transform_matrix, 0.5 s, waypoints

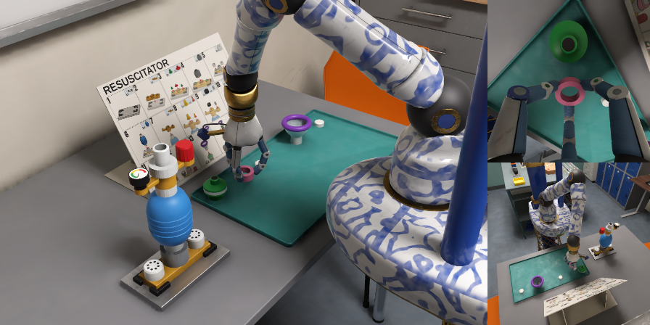R 485 36 65, 1 0 -100, 36 -93 0, 40, tips 0 -25 146, 25 15 146, -25 15 146. Base. Camera -248 896 833, 54 -64 -55, -78 -63 -3
matrix: 0.934 0.358 0.009 0.485 0.358 -0.934 0.003 0.036 0.009 0.000 -1.000 0.065; gripper: 0.040; thumb: 0.000 -0.025 0.146; index: 0.025 0.015 0.146; middle: -0.025 0.015 0.146
base: 0.000 0.000 0.000

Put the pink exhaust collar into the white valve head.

matrix: 0.904 0.428 -0.001 0.471 0.428 -0.904 0.003 0.106 0.000 -0.003 -1.000 0.235; gripper: 0.025; thumb: 0.000 0.002 0.132; index: -0.010 -0.006 0.123; middle: 0.010 -0.007 0.123
